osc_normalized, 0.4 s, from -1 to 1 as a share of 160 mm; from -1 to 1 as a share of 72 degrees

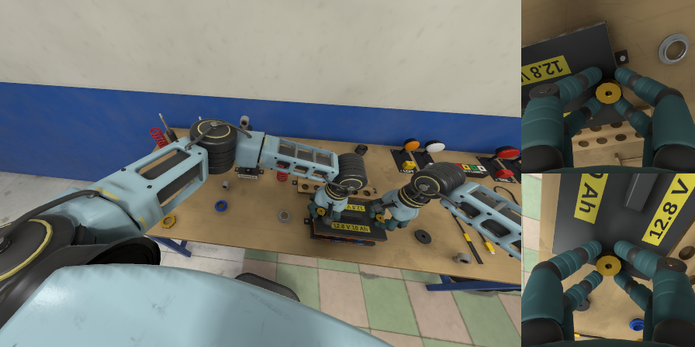R 443 -277 907, 0 0 -100, 86 52 0, 12, tips 19 -14 131, 19 14 131, -19 14 131, -19 -14 131. L 406 -94 906, 0 0 -100, 7 100 0, 12, tips 19 14 131, 19 -14 131, -19 -14 131, -19 14 131. Base. Camera 123 21 1446, 55 19 -81, 32 -95 0

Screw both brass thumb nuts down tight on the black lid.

[0.000, 0.000, 0.000, 0.000, 0.000, -0.003, 0.89, 0.000, 0.021, 0.000, 0.000, -0.026, 0.000, 0.000, -0.029, 0.000, 0.000, 0.031, 0.000, 0.005, -0.002, 0.003, 0.000, 0.000, 0.000, 0.91, 0.000, -0.028, 0.000, 0.000, 0.028, 0.000, 0.000, 0.033, -0.001, 0.000, -0.029, -0.001, 0.000, 0.000, 0.000]
